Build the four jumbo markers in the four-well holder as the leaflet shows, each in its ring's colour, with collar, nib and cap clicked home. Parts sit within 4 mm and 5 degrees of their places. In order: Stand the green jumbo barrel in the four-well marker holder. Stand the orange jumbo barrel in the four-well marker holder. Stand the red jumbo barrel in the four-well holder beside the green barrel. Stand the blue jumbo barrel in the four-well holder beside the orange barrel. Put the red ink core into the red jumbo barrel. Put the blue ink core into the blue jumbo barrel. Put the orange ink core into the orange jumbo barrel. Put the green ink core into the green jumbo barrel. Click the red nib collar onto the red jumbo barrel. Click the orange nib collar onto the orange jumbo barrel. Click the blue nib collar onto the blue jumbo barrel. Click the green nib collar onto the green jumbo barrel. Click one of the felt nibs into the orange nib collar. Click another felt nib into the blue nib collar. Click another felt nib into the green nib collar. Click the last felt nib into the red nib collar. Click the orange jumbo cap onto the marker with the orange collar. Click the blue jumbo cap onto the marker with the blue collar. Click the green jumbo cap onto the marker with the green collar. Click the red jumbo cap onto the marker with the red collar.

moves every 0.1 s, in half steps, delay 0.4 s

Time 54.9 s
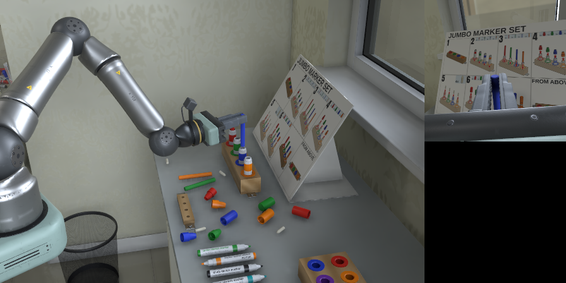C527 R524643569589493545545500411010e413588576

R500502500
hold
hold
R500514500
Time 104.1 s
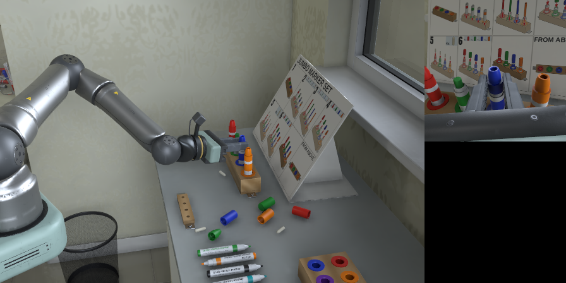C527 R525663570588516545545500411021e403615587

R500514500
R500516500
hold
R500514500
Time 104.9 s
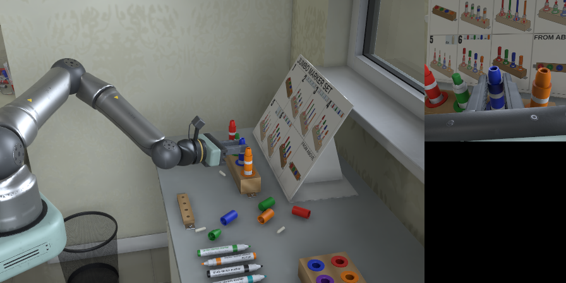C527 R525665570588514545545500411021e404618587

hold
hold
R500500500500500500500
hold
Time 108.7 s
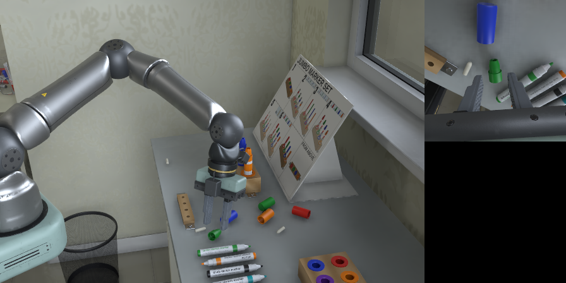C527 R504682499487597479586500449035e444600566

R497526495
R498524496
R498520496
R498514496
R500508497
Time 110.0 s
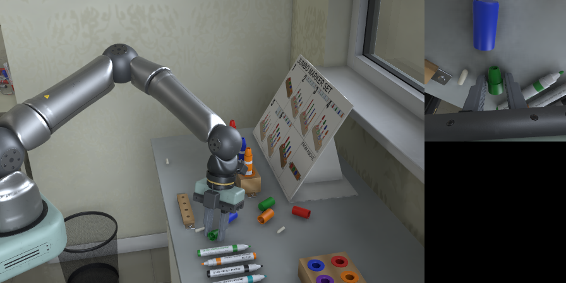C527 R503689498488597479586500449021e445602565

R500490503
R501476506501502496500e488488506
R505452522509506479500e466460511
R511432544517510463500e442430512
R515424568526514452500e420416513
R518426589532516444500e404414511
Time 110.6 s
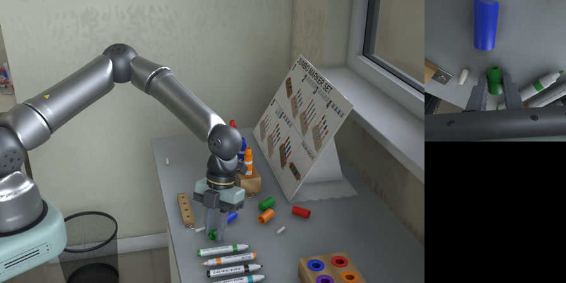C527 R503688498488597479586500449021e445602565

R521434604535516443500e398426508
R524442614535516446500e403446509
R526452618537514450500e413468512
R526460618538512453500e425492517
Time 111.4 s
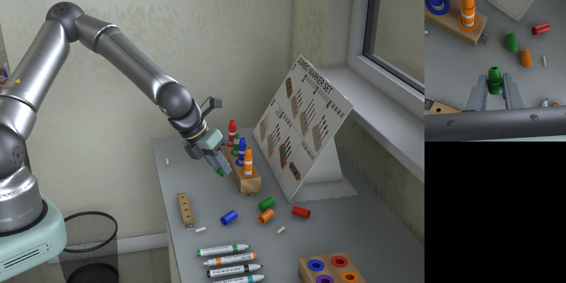C527 R511661532551585513563473427021e411576571

R520494593540502463500e467602548
R519496585540500463500e471612543
R516500577540500463500e475616534
R513506567540498463500e482618526
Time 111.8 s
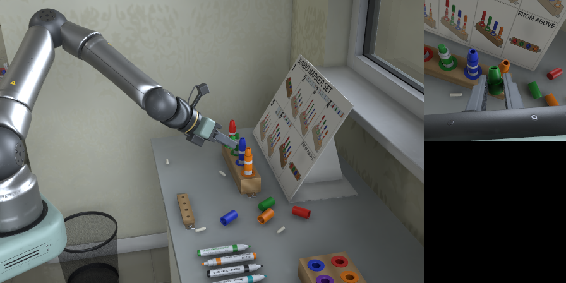C527 R516656554573562528551477417021e399584578

R510512552531496471500e489600517
R508516535521498481500
R503512518512498492500
R502510507
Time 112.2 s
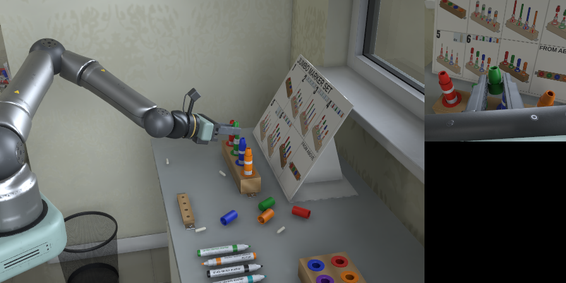C527 R520655574587529540545489411021e392607587

R502504501500500500500
R500502500
hold
hold
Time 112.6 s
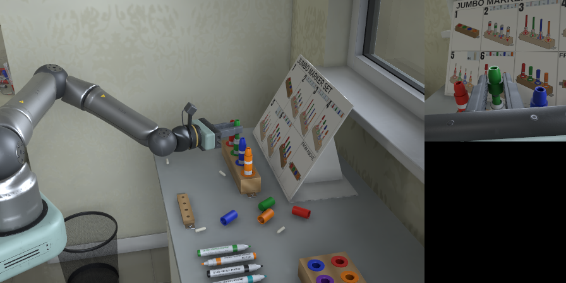C527 R522658584589503545545500411021e391623589

hold
R500502500
R500506500
R500510500
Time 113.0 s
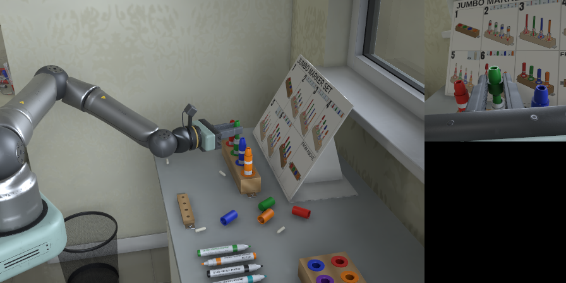C527 R522658584589503545545500411021e391624589

R500510500
R500510500
R500512500
R500512500499500502500
R500512500
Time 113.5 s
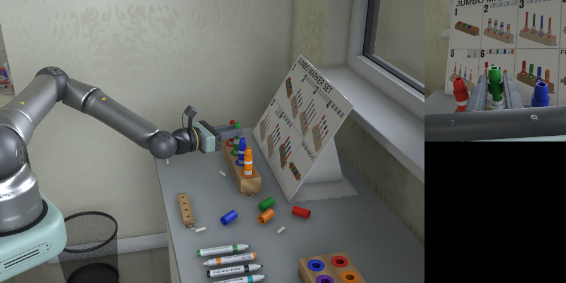C527 R522660584589503545545500411021e391625589

R500512500
R500512500
R500510500
R500510500
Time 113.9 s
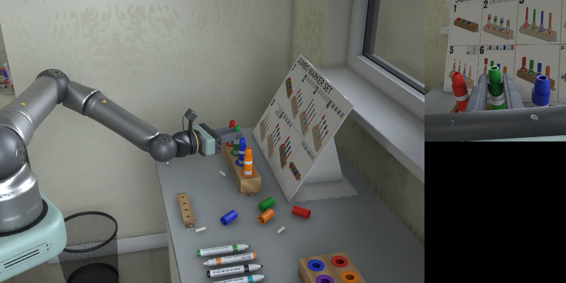C527 R522662584589504545545500411021e391626589

R500512500
R500516500
hold
hold
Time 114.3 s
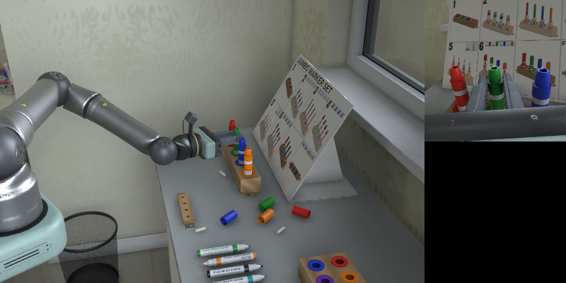C527 R522664584589504545545500411021e391628589

R500512500
R500508500
R500506500
R500504500
hold
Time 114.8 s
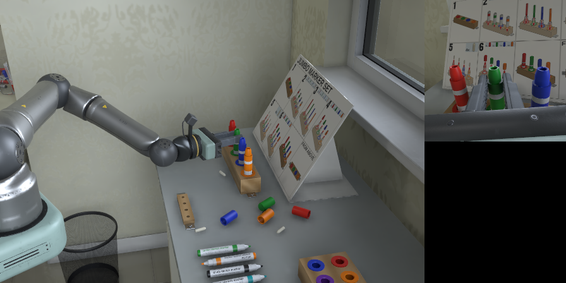C527 R522665584589502545545500411021e391630589

hold
R500500500500500500500
hold
hold
hold
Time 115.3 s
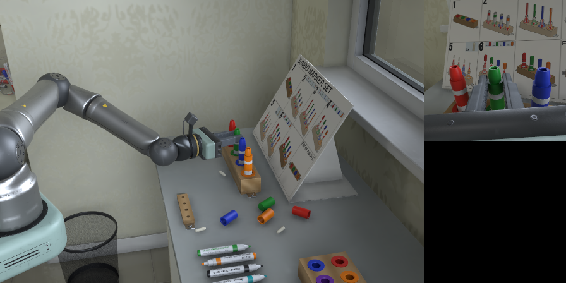C527 R522665584589503545545500411021e391629589

R500500500500500500514
hold
hold
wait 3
R494498498499500502500
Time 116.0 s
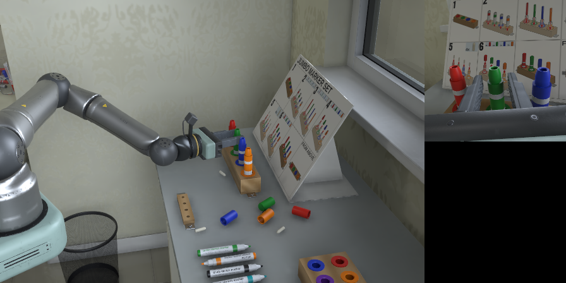C527 R522665584589503545545500411035e391629589

R487494497495500503500
R475488496480498509500
R464486497463494517500
R456490498454492522500
R453496501448488523500
R449498500447484524500
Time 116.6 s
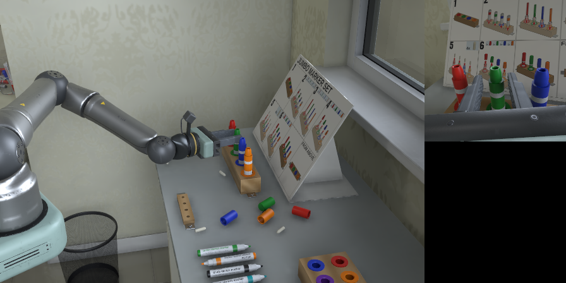C527 R520664584589507545545497411035e390627589

R445502502449482526487
R441506504452480525500
R437510506453478527500
R437512506456476526500
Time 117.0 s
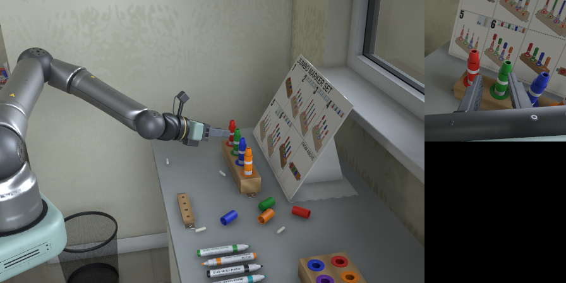C527 R510662584582537544554474420035e383610587

R439514505462474526500
R441518507463472527500
R441522507462470528500e507460475
R440528508462464531500e509486492
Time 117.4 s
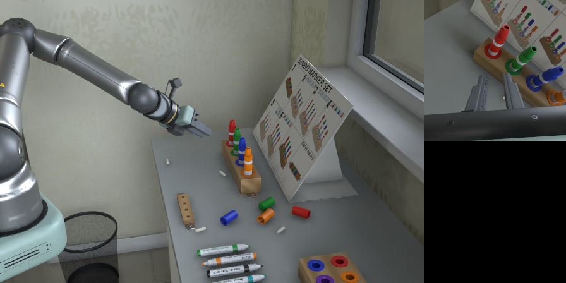C527 R498663584568563537570462439022e378588580

R437534508461460536500e513506506
R442540505463458540500e529518515
R449544503467456541500e541526520
R462544500475464534500
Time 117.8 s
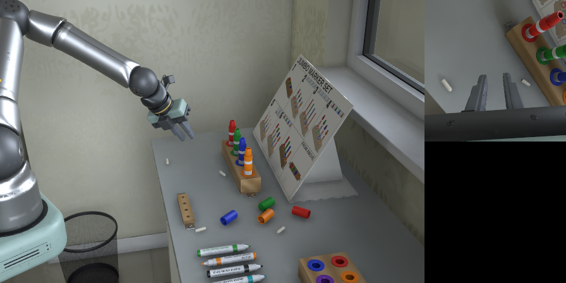C527 R485666586546584528587464467022e378574572

R470542502484474526500
R483532502492486514500
R494518501496494505500
R497508500
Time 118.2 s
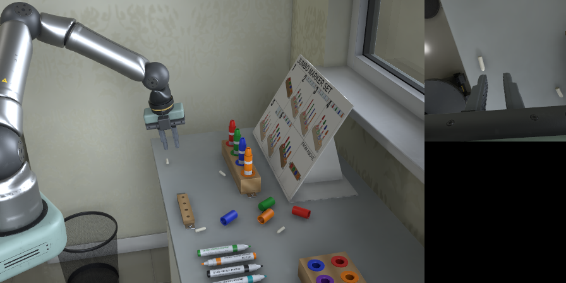C527 R471676588509599510599490509022e383577575

hold
hold
R502510501502502501500
R500522503
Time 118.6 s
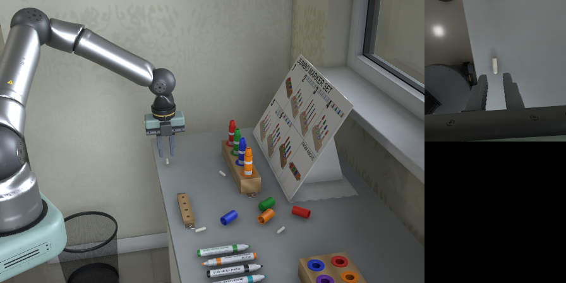C527 R468682588499600504598500519022e388581577

R500526503
R500524500501502498500
R500520500
R499514502500500500500
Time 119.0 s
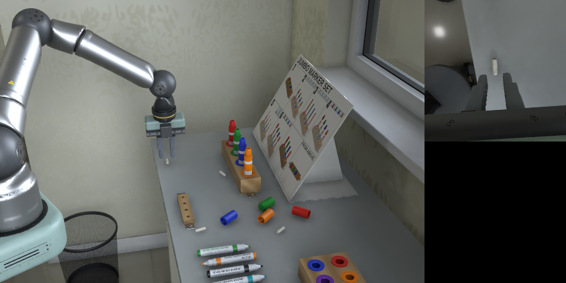C527 R468684588499600505598501518022e389582578

R500508500
R500504500
hold
R500500500500500500478
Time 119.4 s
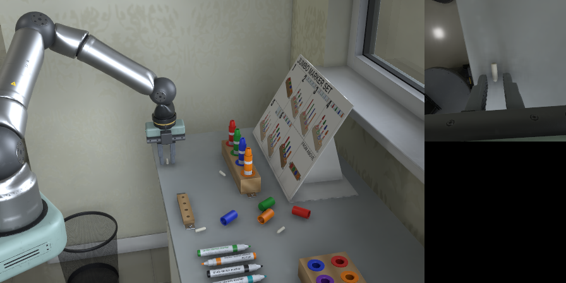C527 R468688588499600506599500517022e390584579

R500500500
hold
hold
hold
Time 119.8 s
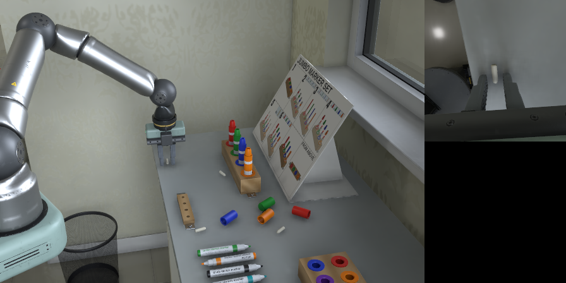C527 R468689588499600505598500517022e390585579

hold
R503494500
R504484498498498496500
R515468491494488482500e467494497
R528454484489478468500e446496497
R544448474480470458500
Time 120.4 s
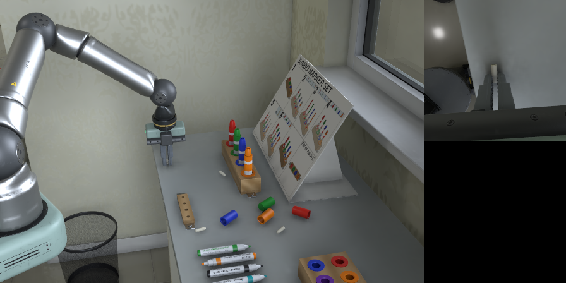C527 R468689588499600505598500517006e391585579

R557446467473464450500
R571444459468464447500
R582440453464466448500
R591442447460468450500e478544515
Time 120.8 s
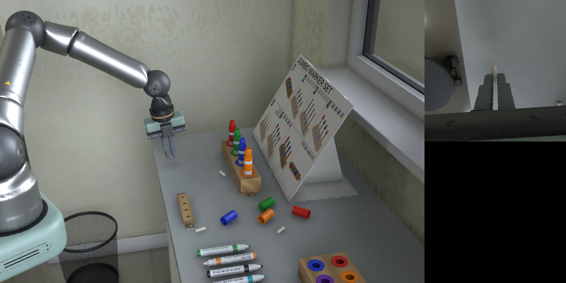C527 R471683586511599502596489526006e384583578

R596442444458470451500e492550519
R596444444453472452500e505556522
R595446445451476453500e518564525
R591454447447480455500
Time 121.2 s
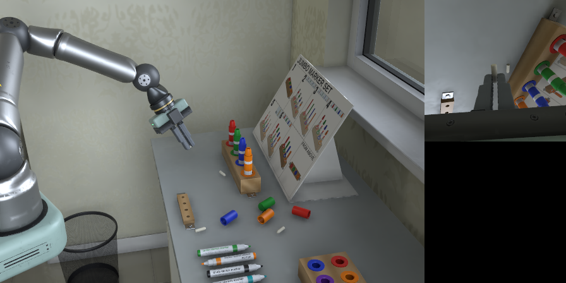C527 R486670578549586488575465556006e373587579

R582462453445484456500
R569472458445488456500
R556482465448492459500
R540494476463496470500
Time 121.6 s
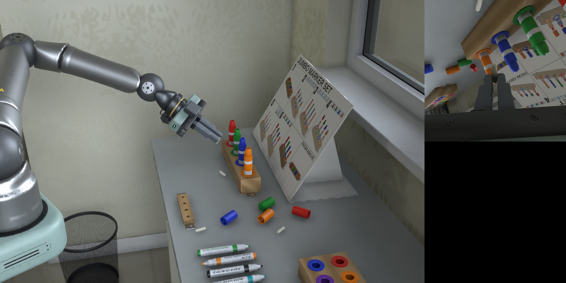C527 R510656564582552475544470584006e374599584

R527504483478498482500
R514508488489500491500
R505508497
hold
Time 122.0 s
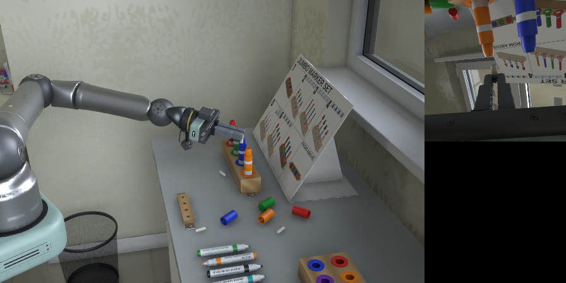C527 R523650556594517470532492594006e379630589

R500502500
hold
hold
hold
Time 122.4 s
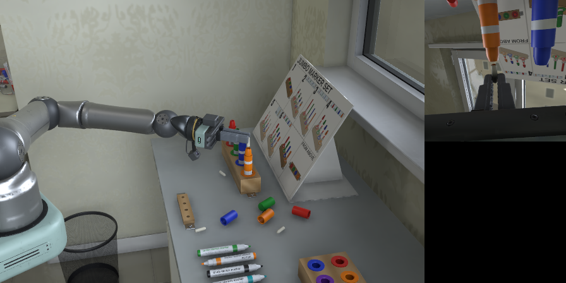C527 R527651554595505469531500595006e382646587

R500502500
R500504500499500502500
R500506500
R500508500
R500508500
R499508502
R500508500
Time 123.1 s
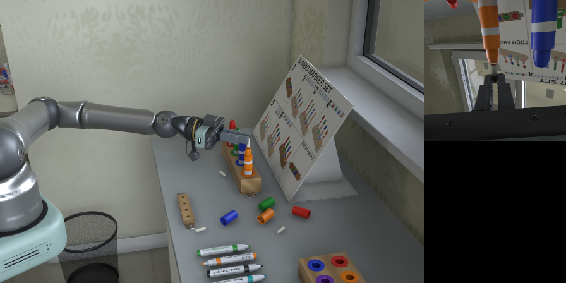C527 R527652554595506469531500595006e382646587

R500508500
R500508500
R500508500
R500508500
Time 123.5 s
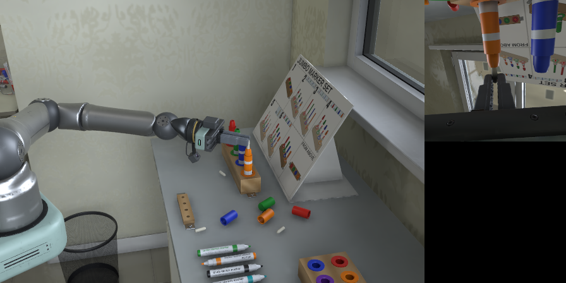C527 R527654554595506469531500595006e382647587

R500508500
R500512500
R500514500
R500516500
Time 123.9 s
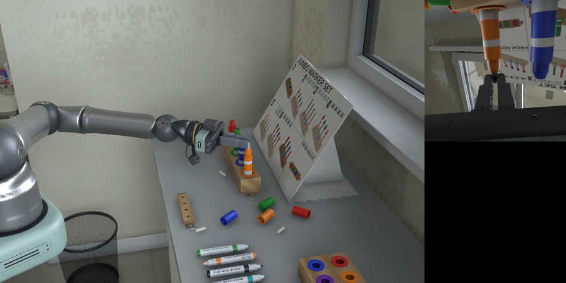C527 R527656554595506469531500595006e382649586

R500520500
R502502501500500503500
R503502500
hold
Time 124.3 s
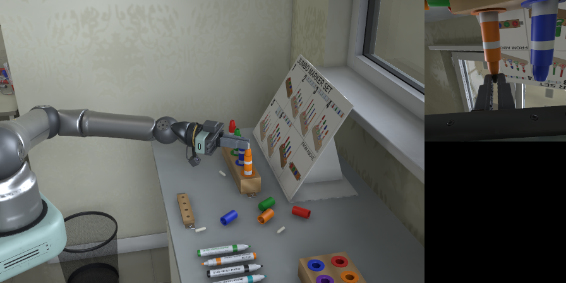C527 R527656554595504469531500595006e381652586

hold
hold
R500502500
R500502500502500501517
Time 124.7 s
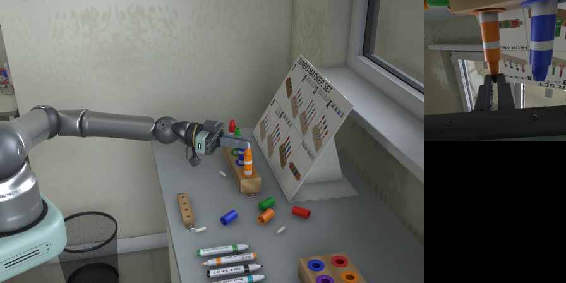C527 R527656554595505469531500595006e382651586

R500502500500502503500
hold
R500500500500500500500
hold
hold
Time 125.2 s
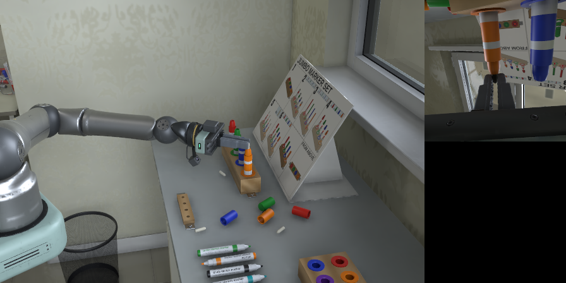C527 R527656554595505469531500595006e382651586

R492494501502500501500
R486486502506500502500
R481482498521502506500
R483484489537504512500
R488490480549506516500
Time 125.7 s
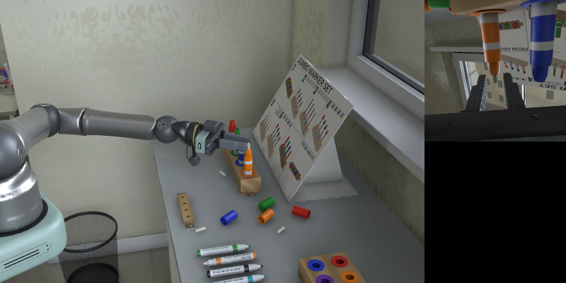C527 R527656554595506469531500595023e382651586

R496500473555508518500
R502508468558514521500
R507512459561518523500
R512518450562522524500
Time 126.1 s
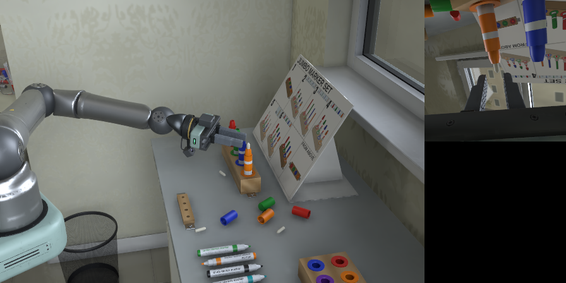C527 R523653553594515469533487593023e380631589

R517522444561526526500
R521528442558530526500
R526532436556534527500
R528536433553538530500
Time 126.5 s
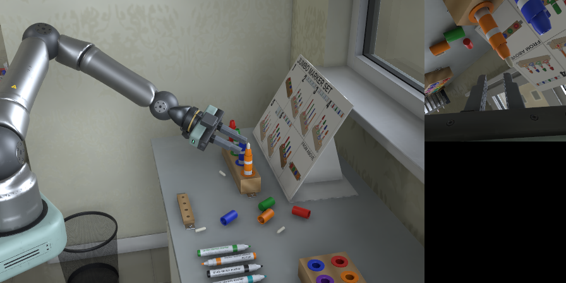C527 R523654546586542473546454576023e395587580

R528536433550542530500
R527538434546544532500e581514460
R528540436543546532500e585532468
R527538437539548534500
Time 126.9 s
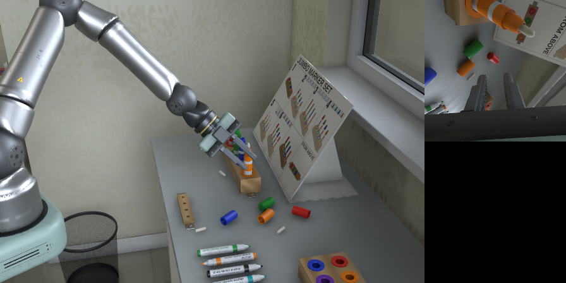C527 R528661533570569480570439537023e418563557

R525536446534550535500
R522534451530552537500
R519534457527554537500
R516532464521546532500
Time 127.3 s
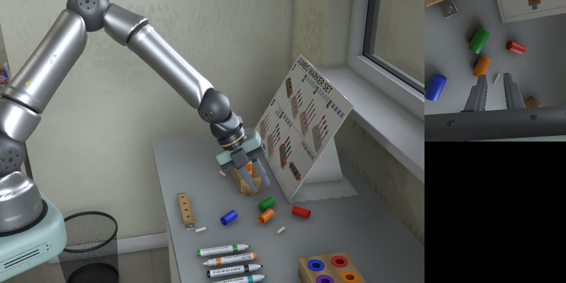C527 R533668520549587488587451495023e437565547

R513530472514536527500
R508522481507522516500
R505514491503508505500
hold
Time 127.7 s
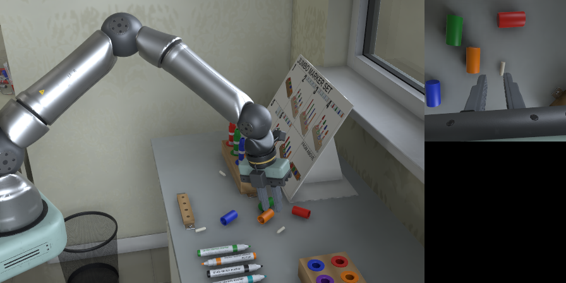C527 R539676508520598497585481450023e455579541

R500502500500500500500
hold
hold
R502502501
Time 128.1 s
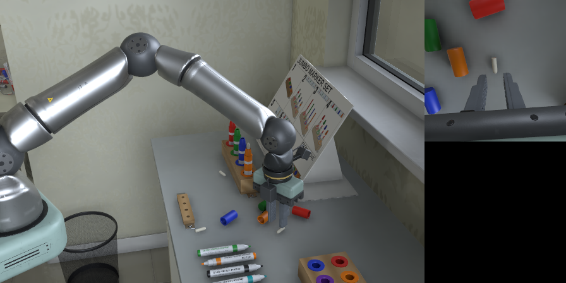C527 R541682502503600504572500431023e464588535

R502510501
R502520501498498499500
R502526501
R500526503
R502520501
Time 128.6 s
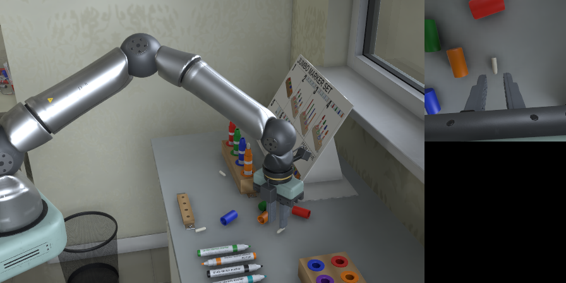C527 R541682502503600504572500431023e464588535

R500512500
R500508500
hold
R502502501
